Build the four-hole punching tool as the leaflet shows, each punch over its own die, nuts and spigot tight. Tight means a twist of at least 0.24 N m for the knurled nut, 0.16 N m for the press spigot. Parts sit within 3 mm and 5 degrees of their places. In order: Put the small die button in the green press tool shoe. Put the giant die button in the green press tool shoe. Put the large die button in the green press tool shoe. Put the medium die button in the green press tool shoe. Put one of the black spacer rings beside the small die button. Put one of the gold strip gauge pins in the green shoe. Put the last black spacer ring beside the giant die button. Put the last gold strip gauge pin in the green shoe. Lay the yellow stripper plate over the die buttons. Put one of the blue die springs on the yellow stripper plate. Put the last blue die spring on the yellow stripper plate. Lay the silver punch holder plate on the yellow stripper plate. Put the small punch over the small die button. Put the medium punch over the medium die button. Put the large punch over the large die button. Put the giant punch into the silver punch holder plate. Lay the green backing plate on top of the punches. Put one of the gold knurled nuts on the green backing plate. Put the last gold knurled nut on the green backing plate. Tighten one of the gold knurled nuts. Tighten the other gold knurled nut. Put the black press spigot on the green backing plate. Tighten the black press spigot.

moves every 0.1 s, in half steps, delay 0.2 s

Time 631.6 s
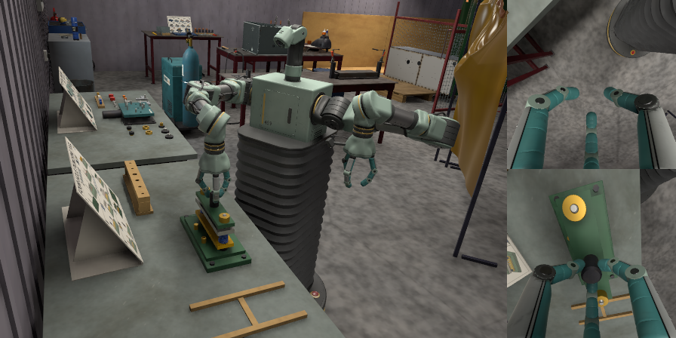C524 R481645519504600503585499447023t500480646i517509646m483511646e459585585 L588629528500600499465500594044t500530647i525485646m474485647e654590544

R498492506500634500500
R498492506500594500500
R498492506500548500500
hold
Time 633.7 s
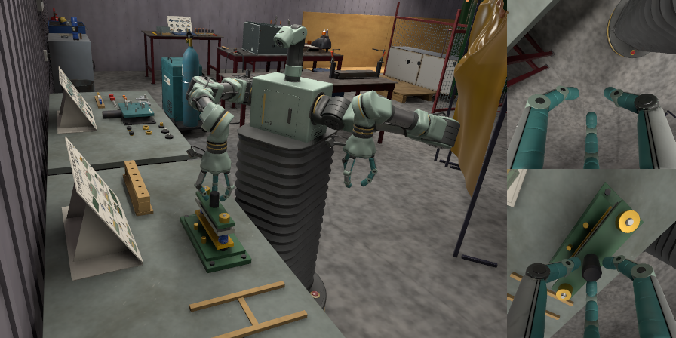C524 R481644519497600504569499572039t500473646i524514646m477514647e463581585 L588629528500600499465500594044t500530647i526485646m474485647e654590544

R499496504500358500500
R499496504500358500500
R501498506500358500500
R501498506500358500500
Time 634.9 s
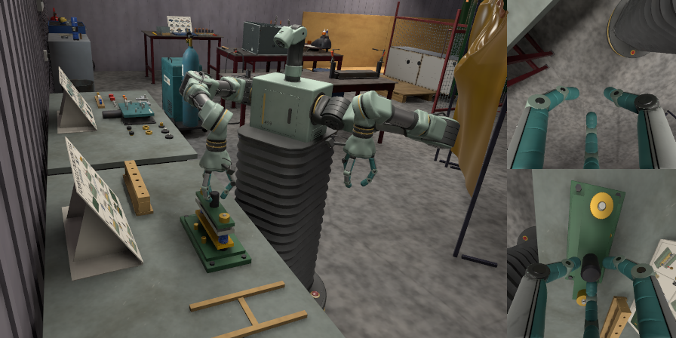C524 R481644519500600495404499471039t500473646i524514646m477514647e457578588 L588629528500600499465500594044t500530647i526485646m474485647e654590544

R499498504500366500500
R499498504500406500500
R499498504500452500500
hold
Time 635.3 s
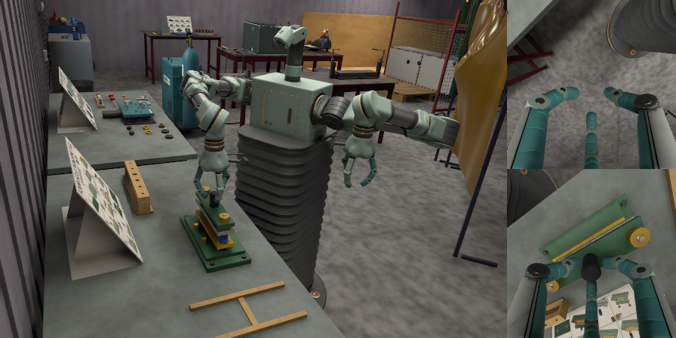C524 R481644519504600497454499411039t500473646i524514646m477514647e457578588 L588629528500600499465500594044t500530647i525485646m474485647e654590544

hold
hold
R500496503500504500500t500503500i497498500m503498500
R500496503500506500500t500504500i496498500m504497500
R500496503500508500500i496498500
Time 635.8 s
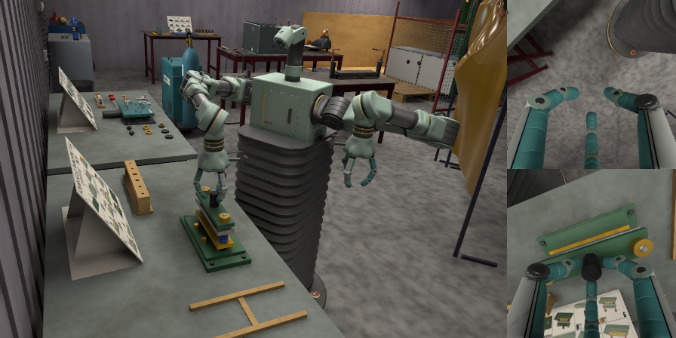C524 R481644519504600497459499409038t500473646i524514646m477514647e457578588 L588629528500600499465500594044t500530647i525485646m474485647e654590544

R499498504500508500500t500504500i496498500m504498500
R499498504500508500500t500504500i496497500m504498500
R501498506500514500500t500499500i496497500m504498500
R501498506500542500500t500501500i500499500m501500500
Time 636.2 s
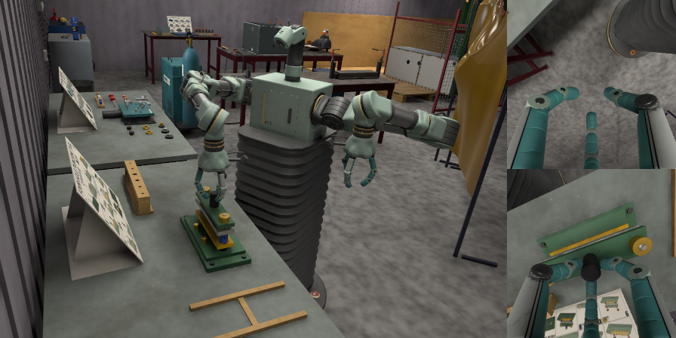C524 R481644519504600497455499411029t500477646i519511647m481511647e458578588 L588629528500600499465500594044t500530647i526485646m474485647e654590544

R501498506500576500500t500508497i491495495m509494495
R501498506500606500500t500515494i482490490m518489490
R501496506497622500500t500519491i476487485m523484485
R501494506497630500500
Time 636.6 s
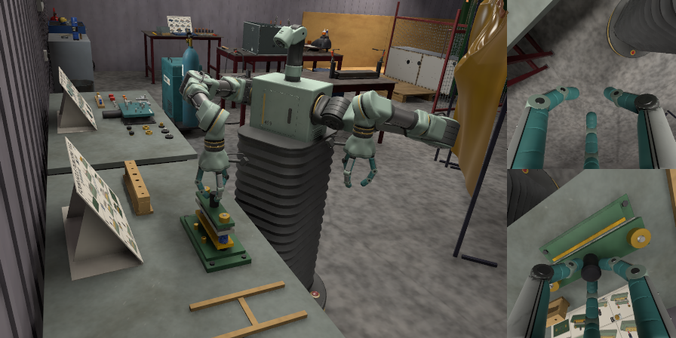C524 R481644519502600497430499428025t500479646i518509646m483512646e457577588 L588629528500600500465500594044t500530647i526485646m474485647e654590544

R500494503500634500500
R500494503500634500500i476489486
R500494503500634500500
R500494503499634502500
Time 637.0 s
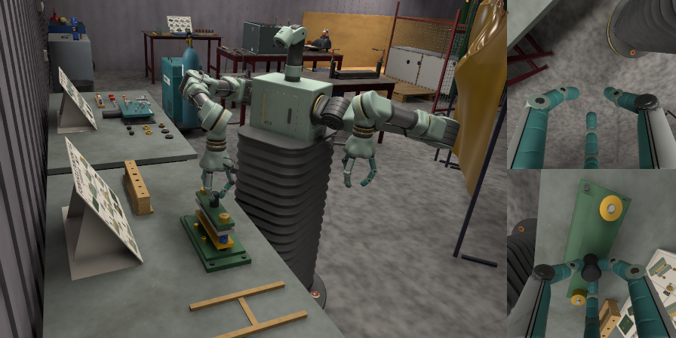C524 R481644519499600496400499499023t500479646i517508646m484511646e458577588 L588629528500600499465500594044t500530647i526485646m474485647e654590544

R500494503499634502500
R500494503499634502500
R500494503499632502500e518514489
R499494502500632500500
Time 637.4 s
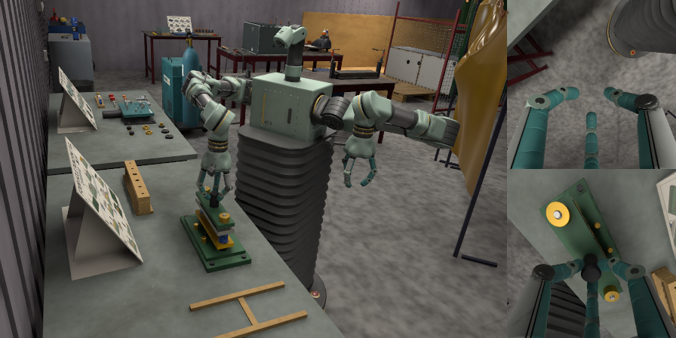C524 R481645519496600498432498573023t500480646i517509646m484511646e460578587 L588629528500600499465500594044t500530647i526485646m474485647e654590544

R498494503500634500500
R498494503499634502500
R498494503499634502500
R498494503499634502500
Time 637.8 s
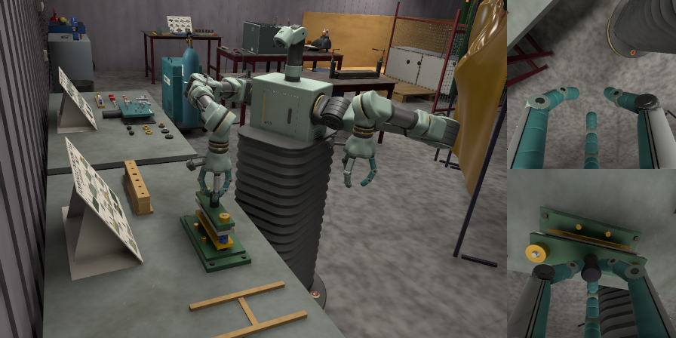C524 R481645519496600502506498600023t500480646i517509646m484511646e462580585 L588629528500600499465500594044t500530647i526485646m474485647e654590544

R498494503500634500500
R498494503500632500500
R496494505500626500500i476490486m521483485
R496494505500588500500
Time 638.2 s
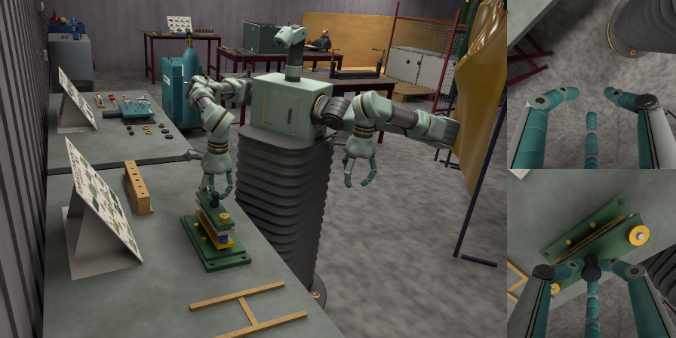C524 R481645519498600505577498563023t500480646i517509646m484512646e463581585 L588629528500600499465500594044t500530647i526485646m474485647e654590544

hold
hold
hold
hold
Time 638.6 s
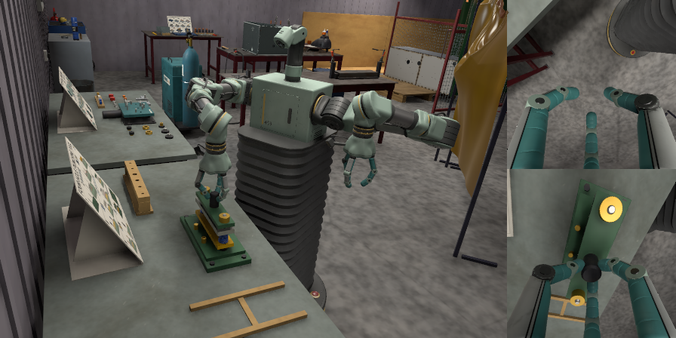C524 R481645519501600505598498520023t500480646i517509646m484511646e462582585 L588629528500600499465500594044t500530647i526485646m474485647e654590544

R496492505500516500500
R496492505500532500500
R498494503500544500500
R499494504500544500500
